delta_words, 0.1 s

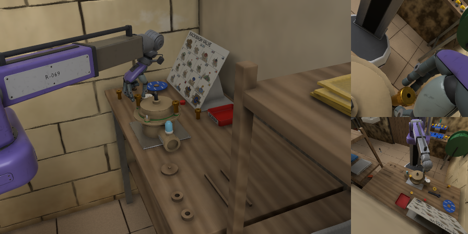R -176 547 1162, 8 100 4, -90 9 -43, 33, tips 15 23 122, 24 72 123, 6 71 123, -9 31 78, -18 32 70. Base. Camera 694, -2 49 87, 100 4 0

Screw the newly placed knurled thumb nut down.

R right 0 tipaway 0 close 2t500502500i500497500m500499500r500500500l501500500 B500500500
